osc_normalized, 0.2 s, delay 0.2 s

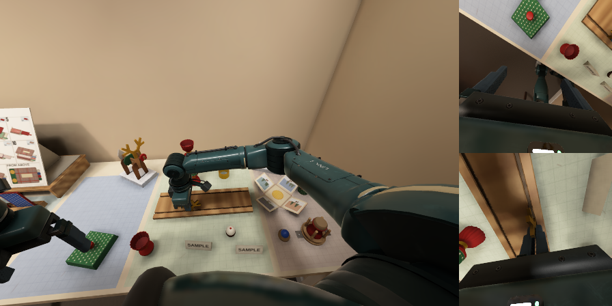R 465 -20 41, -1 0 -100, -94 33 1, 5. L 340 247 218, 0 0 -100, 0 -100 0, 110. Base. Head -24 39. Camera 108 -34 560, 71 -31 -63, -40 -92 0

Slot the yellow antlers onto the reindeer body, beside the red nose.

[0.010, -0.051, 0.147, 0.000, 0.001, 0.030, 1.00, 0.000, 0.000, 0.000, 0.000, 0.000, 0.000, -1.00, 0.000, 0.000, 0.000, 0.000, 0.000]
